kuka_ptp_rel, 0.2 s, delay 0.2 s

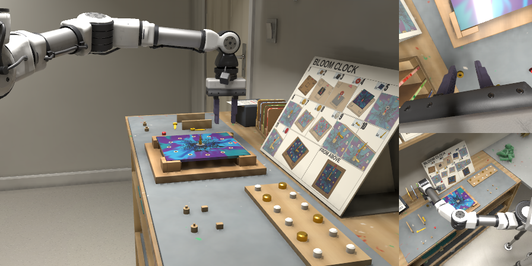R joints -31 100 102 63 75 84 -86, 887 -3 897, -1 0 -100, -82 57 1, 39. Torso joints 615. Base. Camera 42 -823 1182, 65 71 -27, 74 -67 0

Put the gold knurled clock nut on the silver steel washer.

PTP_REL {A1 2.54, A2 -0.99, A3 0.18, A4 -6.03, A5 0.12, A6 0.63, A7 3.30}
